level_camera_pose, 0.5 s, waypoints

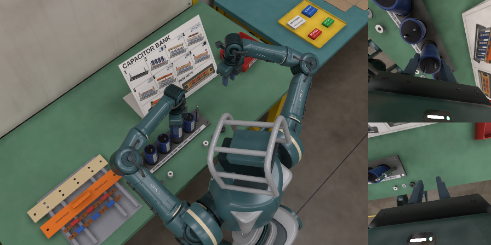R 163 1224 950, 1 100 -1, 70 0 71, 33. L -51 1287 774, -1 100 -1, -1 1 100, 49. Base. Camera 1394, -1 85 52, 100 1 0
R541806488501600499570500571033 L487822444499600499499501600049 B500500500

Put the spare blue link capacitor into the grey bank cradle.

R541806488500600499570500571033 L487825443499600499499501600040
